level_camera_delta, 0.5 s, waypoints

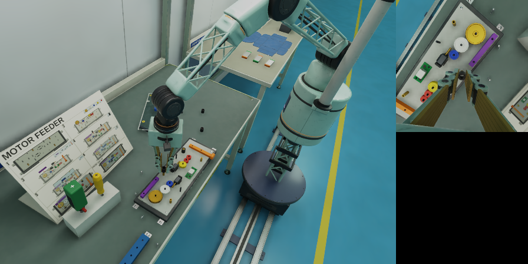R -36 825 651, 0 100 0, -100 0 -1, 17. Base. Camera 1705, 9 68 73, 99 -13 0

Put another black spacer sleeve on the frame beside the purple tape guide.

R500508500500500500496 B500500500
